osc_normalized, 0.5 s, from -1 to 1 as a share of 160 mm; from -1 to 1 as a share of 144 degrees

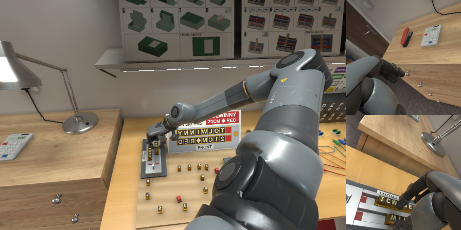R 461 -392 953, 0 0 -100, 92 39 0, 8, tips 15 31 123, 25 65 125, 6 45 64, -14 43 56. L 570 208 1182, 0 0 -100, -100 0 0, 96, tips 17 13 122, 29 -106 123, 6 -107 125, -18 -107 121. Base. Head -51 38. Camera 106 -67 1494, 50 -62 -61, -78 -63 0

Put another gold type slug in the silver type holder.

[-0.462, -0.194, 0.052, -0.001, 0.001, 0.206, 0.85, 0.007, -0.007, 0.000, 0.000, -0.002, -0.007, 0.000, -0.003, 0.060, 0.000, -0.011, 0.055, 0.000, 0.000, 0.000, 0.000, 0.000, 0.000, -1.00, 0.000, 0.000, 0.000, 0.000, 0.000, 0.000, 0.000, 0.000, 0.000, 0.000, 0.000, 0.000, 0.000, 0.000, 0.000, 0.000, 0.000]
